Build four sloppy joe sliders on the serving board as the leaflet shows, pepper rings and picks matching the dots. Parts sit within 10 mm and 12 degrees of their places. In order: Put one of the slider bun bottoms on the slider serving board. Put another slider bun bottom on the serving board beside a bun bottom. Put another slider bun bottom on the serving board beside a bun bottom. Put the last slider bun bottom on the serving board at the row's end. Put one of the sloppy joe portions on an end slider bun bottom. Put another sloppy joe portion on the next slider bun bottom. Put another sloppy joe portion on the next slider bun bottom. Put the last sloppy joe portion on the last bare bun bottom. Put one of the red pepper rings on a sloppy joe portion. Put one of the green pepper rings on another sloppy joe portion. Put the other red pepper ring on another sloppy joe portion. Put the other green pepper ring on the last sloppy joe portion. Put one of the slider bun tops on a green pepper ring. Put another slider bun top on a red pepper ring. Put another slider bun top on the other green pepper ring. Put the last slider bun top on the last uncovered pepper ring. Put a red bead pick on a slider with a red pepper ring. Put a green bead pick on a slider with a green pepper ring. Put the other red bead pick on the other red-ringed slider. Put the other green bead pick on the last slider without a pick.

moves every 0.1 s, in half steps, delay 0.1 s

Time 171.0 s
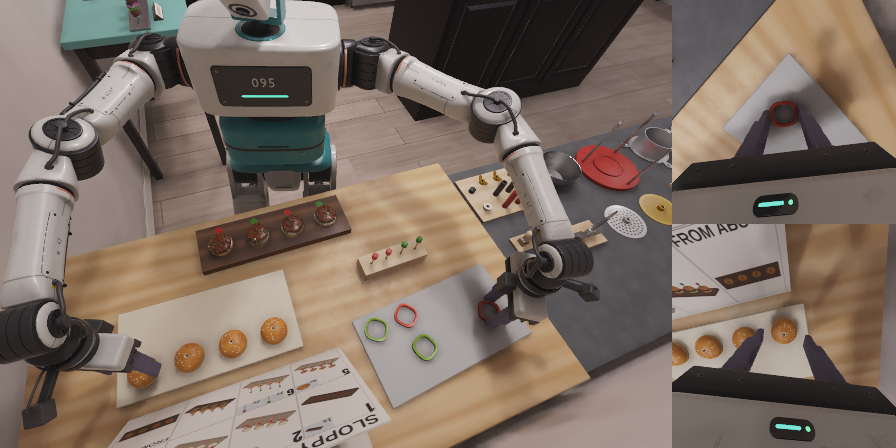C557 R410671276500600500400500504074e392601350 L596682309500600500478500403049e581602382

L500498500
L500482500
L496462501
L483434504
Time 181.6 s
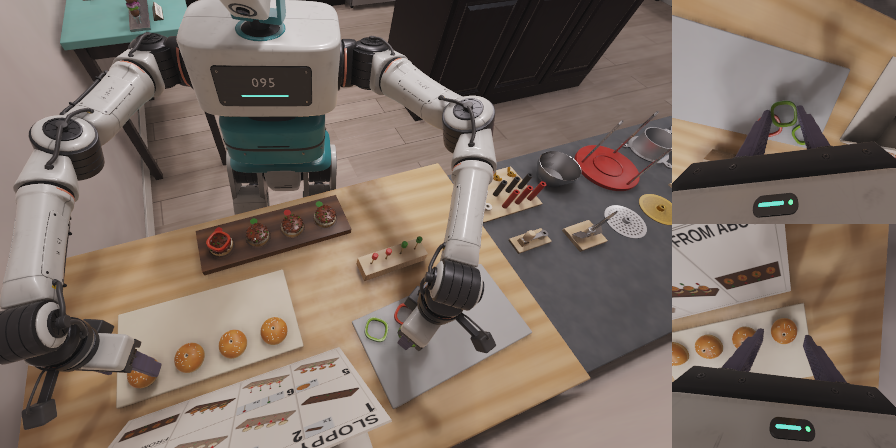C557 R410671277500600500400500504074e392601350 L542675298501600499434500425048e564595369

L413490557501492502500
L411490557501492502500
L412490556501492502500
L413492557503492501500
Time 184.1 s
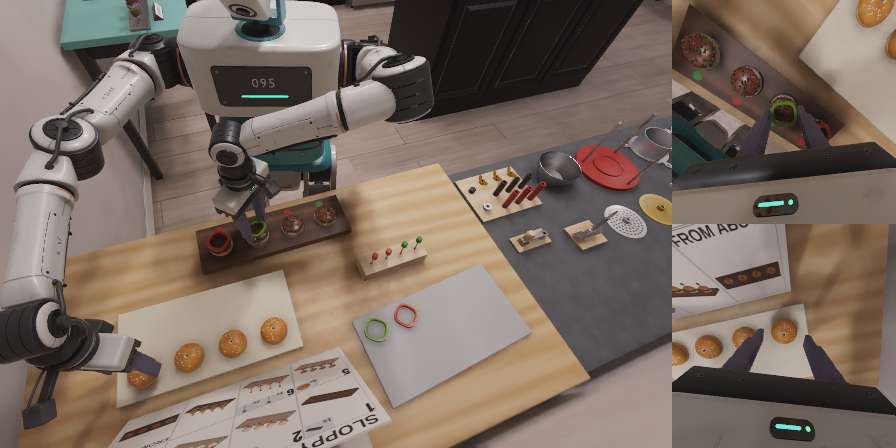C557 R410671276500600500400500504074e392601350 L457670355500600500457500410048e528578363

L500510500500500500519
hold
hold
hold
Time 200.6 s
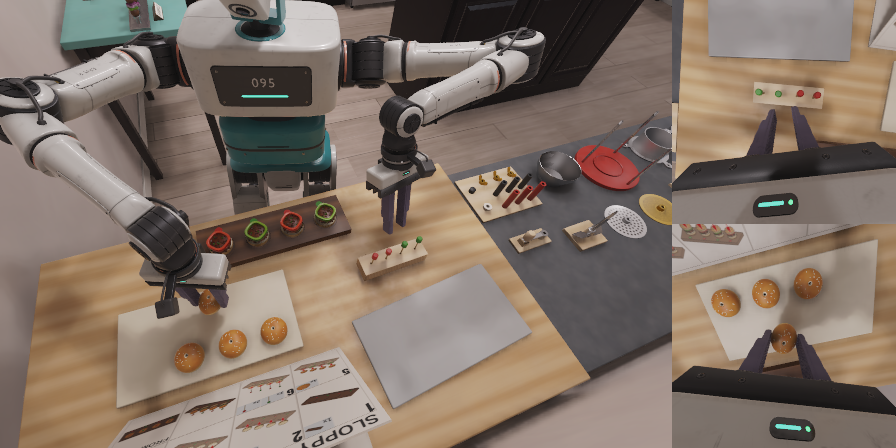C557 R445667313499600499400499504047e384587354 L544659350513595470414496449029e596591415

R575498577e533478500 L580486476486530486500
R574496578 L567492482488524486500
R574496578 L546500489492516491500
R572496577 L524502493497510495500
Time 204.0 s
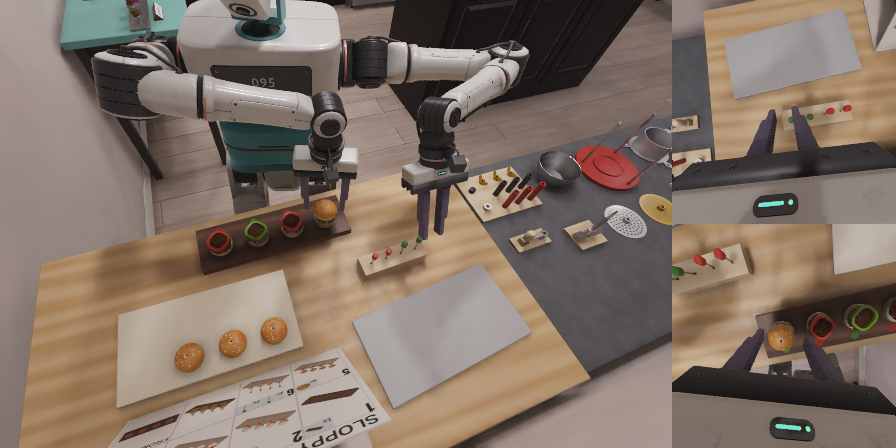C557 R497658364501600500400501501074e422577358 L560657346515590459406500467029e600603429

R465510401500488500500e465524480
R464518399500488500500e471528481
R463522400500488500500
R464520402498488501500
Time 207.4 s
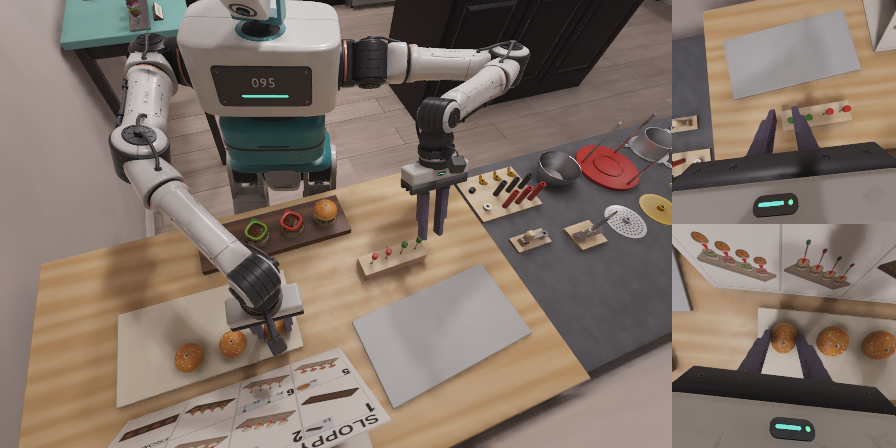C557 R473680299500600500404500474047e417602350 L558657345515590459406500467029e600600426

R507468587e447446499 L430494474501500502500
R505472602 L421494471
R507474608 L425498473
R508476610 L445502479
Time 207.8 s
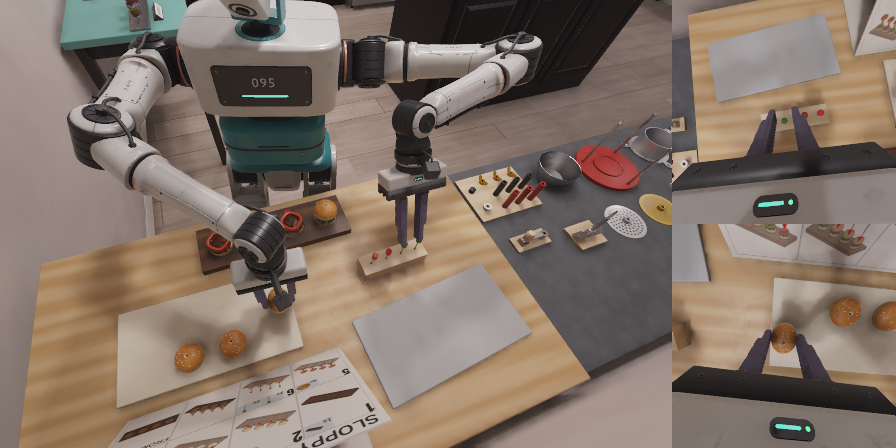C557 R475674318500600499404500474047e407591351 L543656339515590459406500467029e593587408

R510476609 L466508489
R510476609e492464510 L485506496
R510478609e501462512
R509480607
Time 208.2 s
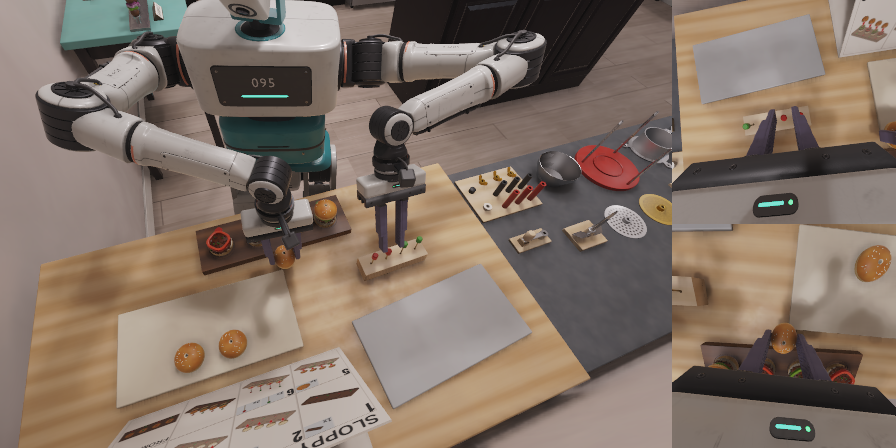C557 R477668342500600499404500474047e404583353 L536657337514590459406500467029e590585403

R509482600
R506490575
R505500547
R503502522
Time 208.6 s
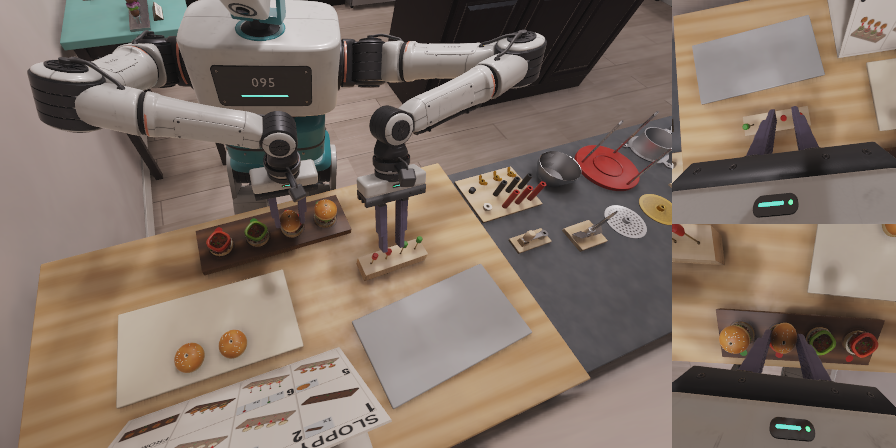C557 R478665361500600499404500474047e406579354 L536657337514590459406500467029e591585403

hold
R501500502
hold
R500502500
R500512500501500502500
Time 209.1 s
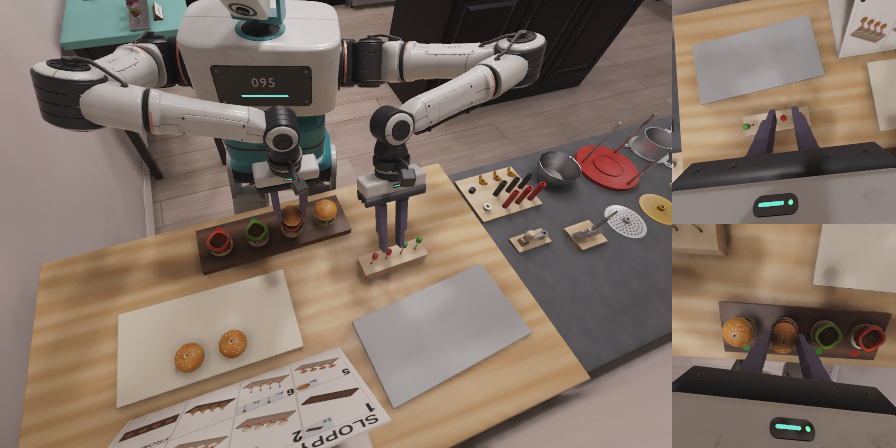C557 R479666363500600500404500474047e406579354 L536657337514590459406500467029e591585403

R500522500
R500520500
R500512500500500500527
hold
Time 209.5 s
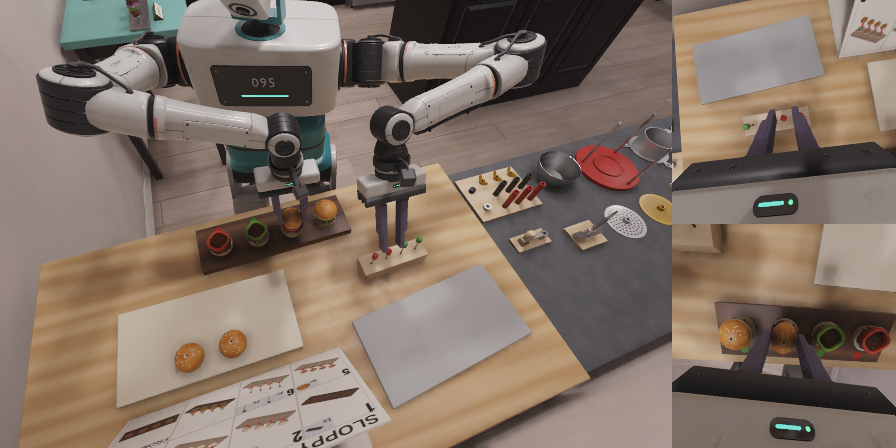C557 R478669362500600500404500474047e407581354 L536657337514590459406500467029e591585403

hold
hold
hold
hold
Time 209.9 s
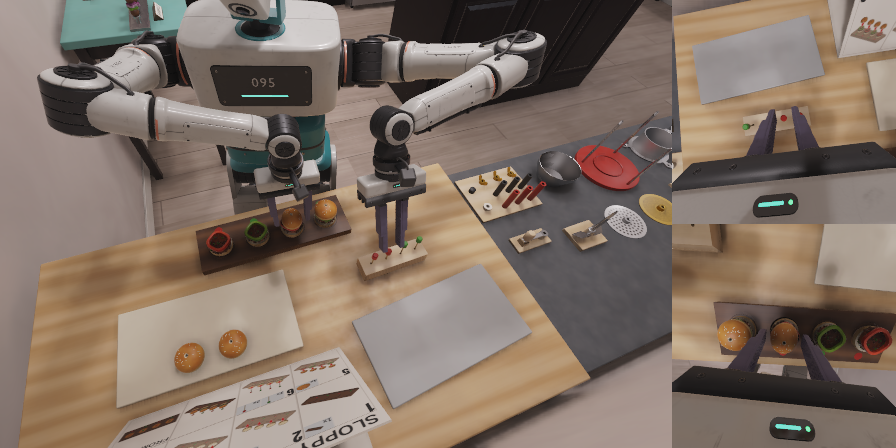C557 R479670363500600500403500474074e407581354 L536657337514590459406500467029e591585403

R500498500
R500484500
R499464498
R494438487
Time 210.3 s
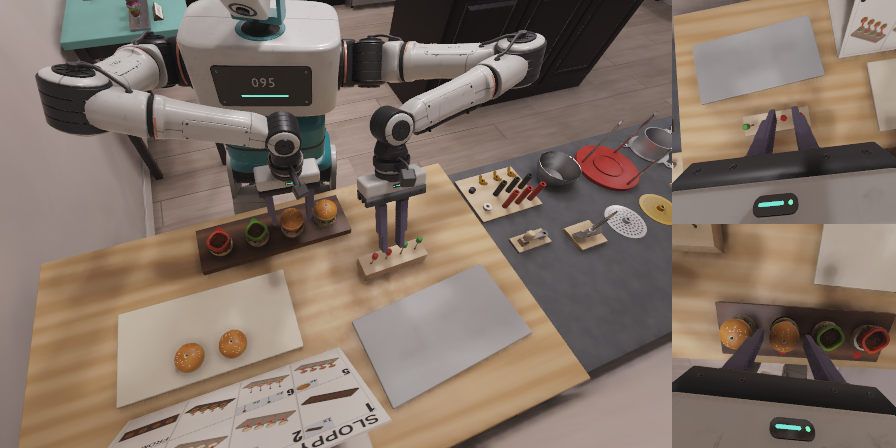C557 R478666363500600500404500474074e406580354 L536657337514590459406500467029e591585403

R488422472e476466514
R480446441e469482508
R469482413
R463510400
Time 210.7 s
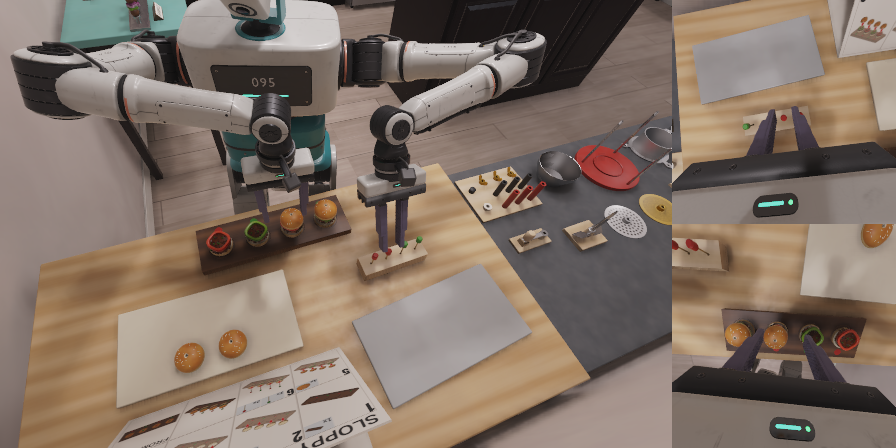C557 R474655350500600500404500474074e400577355 L536657337514590459406500467029e591585403

R463522397
R464526399
R464526399
R463526400e497524492
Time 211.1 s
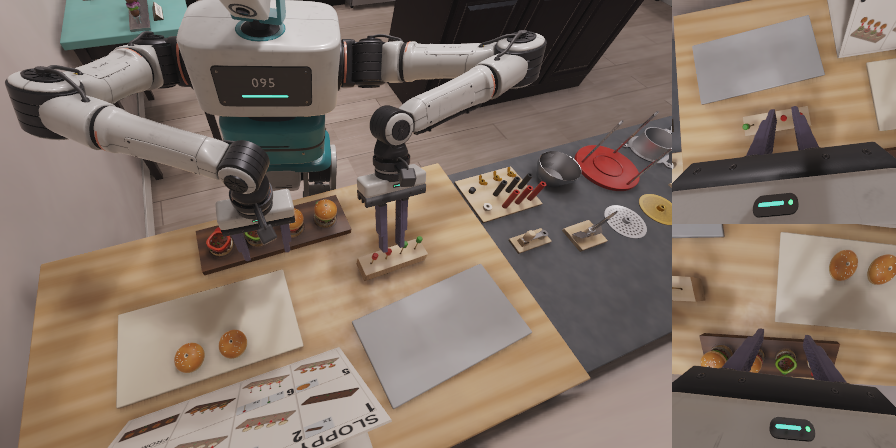C557 R466660328500600501404500474074e396585353 L536657337514590459406500467029e591585403

R463526400
R464526399
R465528401
R466528402
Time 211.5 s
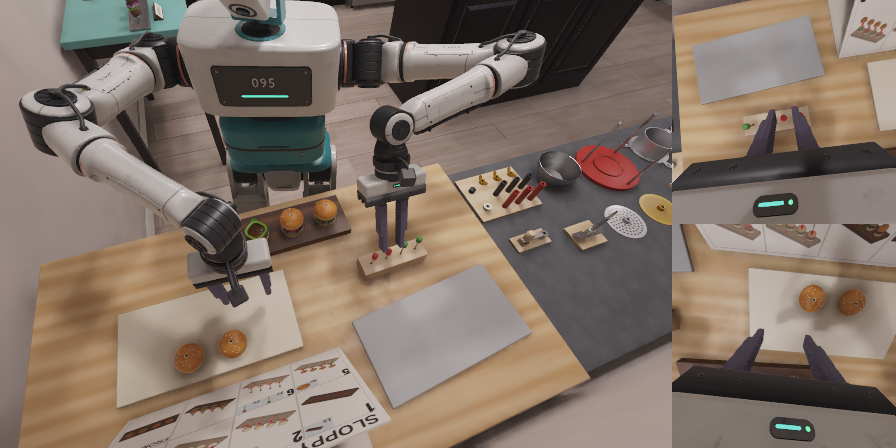C557 R457666306500600501403500474074e398592351 L536657337514590459406500467029e591585403

R470526407
R478524431
R488520460
R495512482
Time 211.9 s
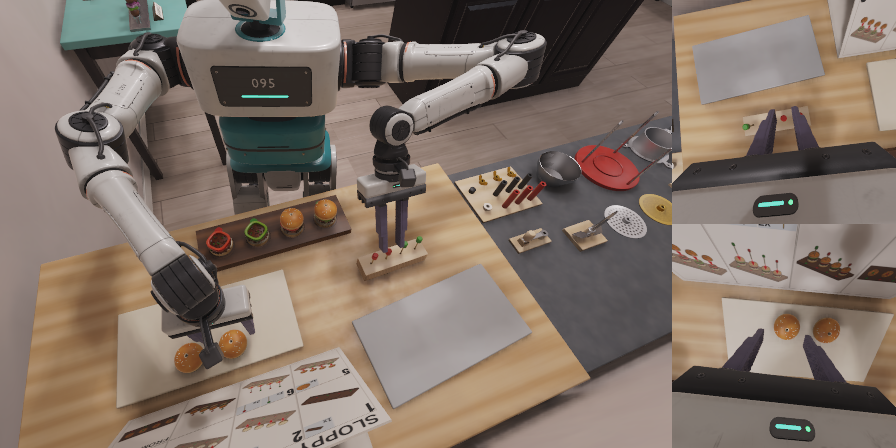C557 R452671291500600501403500474074e405599349 L536657337514590459406500467029e591585403

hold
hold
hold
hold
hold
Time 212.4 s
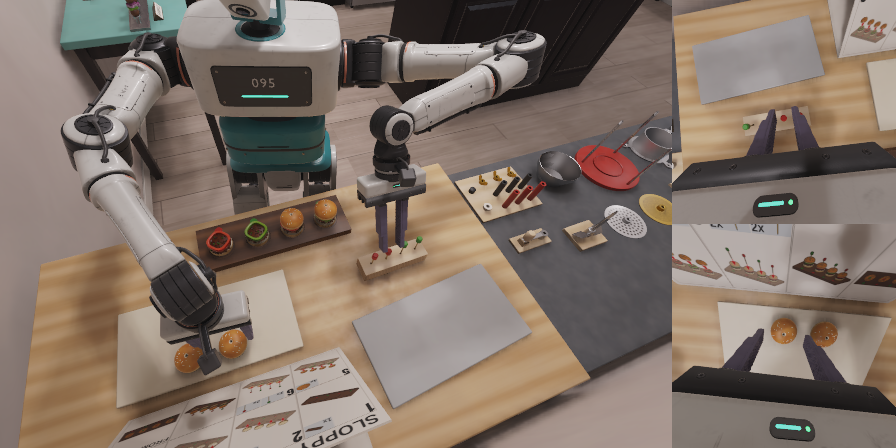C557 R452671290500600500404500474074e406599349 L536657337514590459406500467029e591585403

R502512499
R502528499
R500540500
R500542500
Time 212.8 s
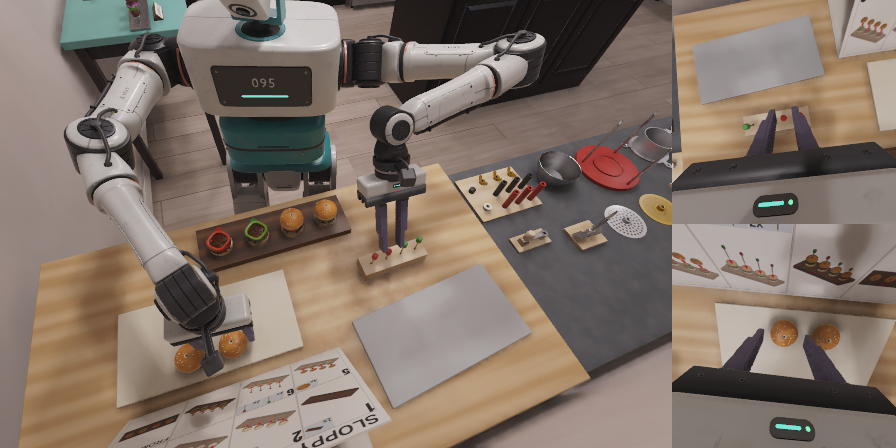C557 R452677290500600500404500474074e406602349 L536657337514590459406500467029e591585403

R500532500499502498500
R500520500
hold
R500502500
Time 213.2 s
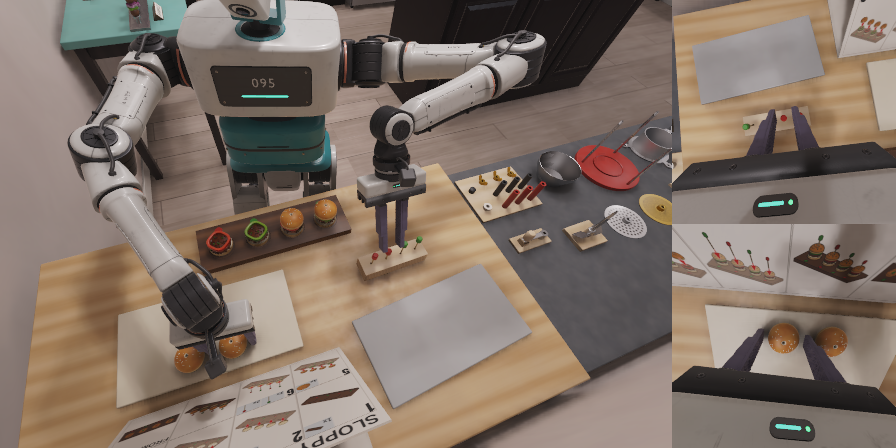C557 R452682290500600500403500475074e405604349 L536657337514590459406500467029e591585403

R500500500500498500470
R500500500
hold
hold
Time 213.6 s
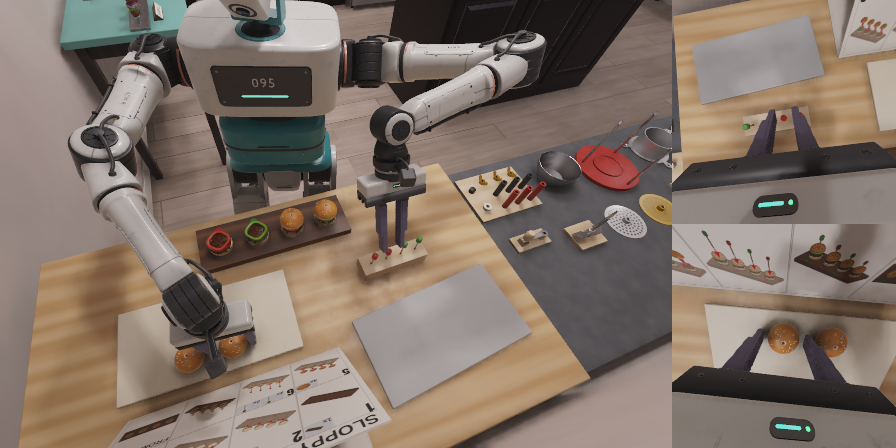C557 R452682290500600500403500474069e405604349 L536657337514590459406500467029e591585403

hold
hold
R501498502
R502488511
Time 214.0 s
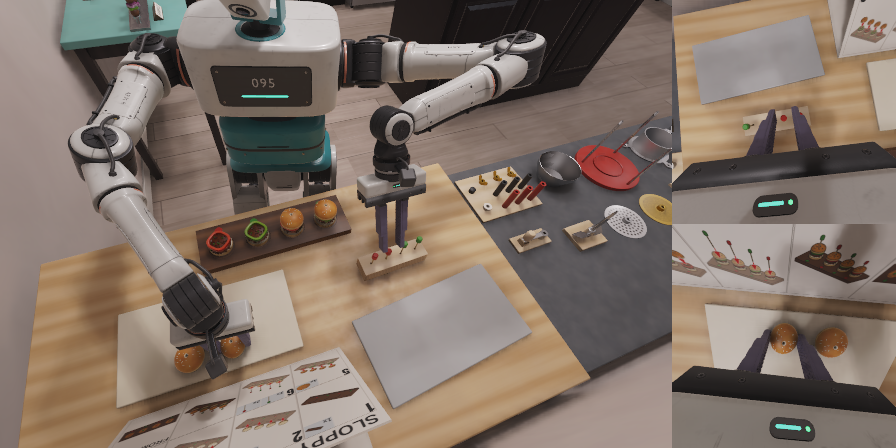C557 R452682290500600500403500474048e405604349 L536657337514590459406500467029e591585403

R502476525
R503470555e453458505
R506468585
R507470601
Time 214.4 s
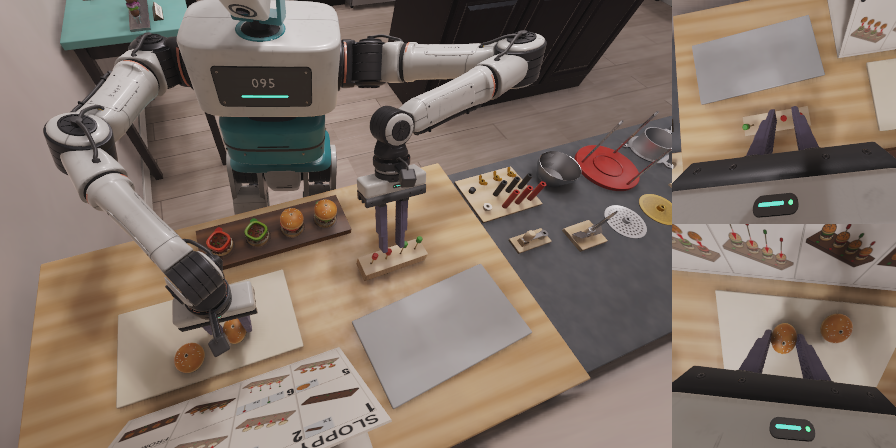C557 R453676302500600499403500474046e396596350 L536657337514590459406500467029e591585403

R509474607
R508478610
R508478610
R509476607
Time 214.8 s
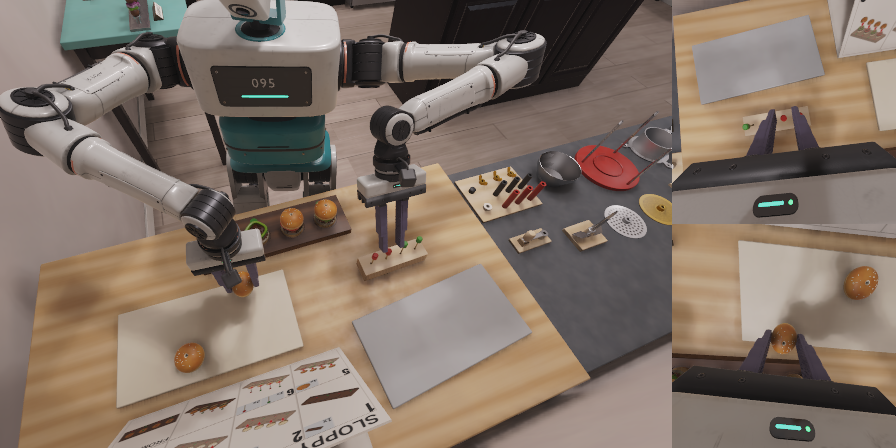C557 R455670326500600499403500474046e386589353 L536657337514590459406500467029e591585403

R509476607e487466513
R509480607e494466513
R509484600
R506492575
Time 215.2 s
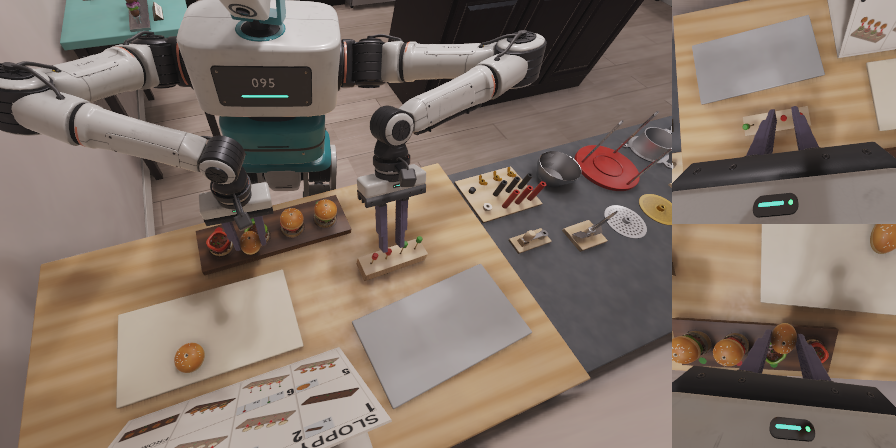C557 R457666348500600499403500474046e384582356 L536657337514590459406500467029e591585403

R505500547
R503502522
hold
hold
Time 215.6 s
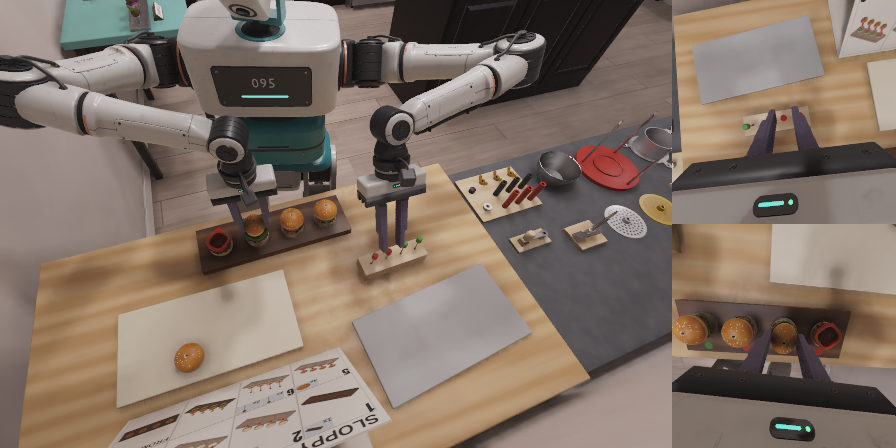C557 R457666355500600499403500474046e384581356 L536657337514590459406500467029e591585403

hold
R500512500
R500522500501500502500
R500518500
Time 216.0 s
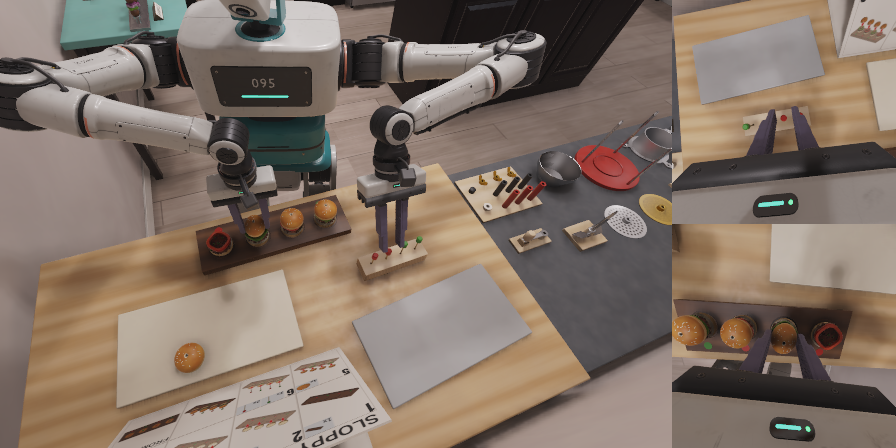C557 R457668355500600500403500474046e385582356 L536657337514590459406500467029e591585403

R502510499500500500528
hold
R500502500
hold
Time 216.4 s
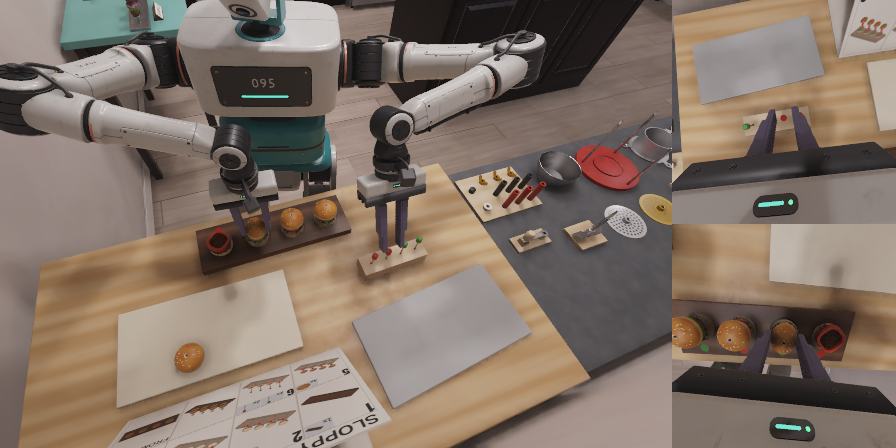C557 R457670355500600500403500474046e385583355 L536657337514590459406500467029e591585403

hold
hold
hold
hold
hold
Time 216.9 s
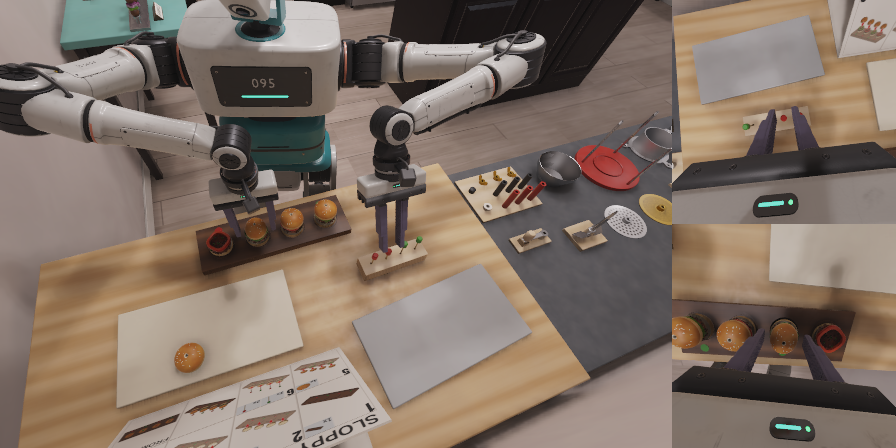C557 R457670355500600500403500474074e385583355 L536657337514590459406500467029e591585403

hold
R499498498
R500484500
R499464498
R495438489
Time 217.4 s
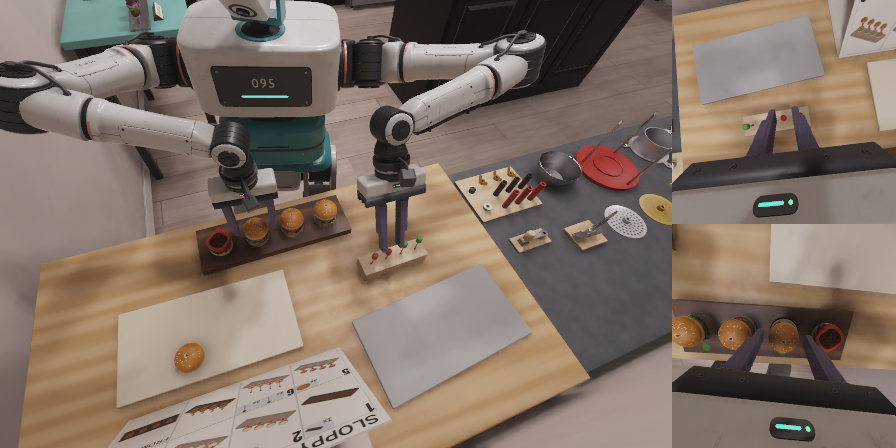C557 R457666354500600500403500474074e384581356 L536657337514590459406500467029e591585403

R490424473e483466518
R480446444
R470480414
R464508402
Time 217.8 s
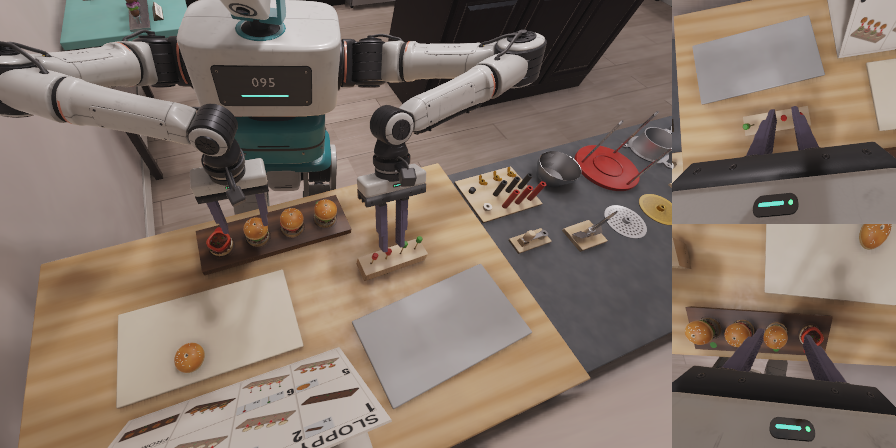C557 R453654343500600500403500474074e380579358 L536657337514590459406500467029e591585403

R463522400
R463526400e499524491
R465526401
R465528401
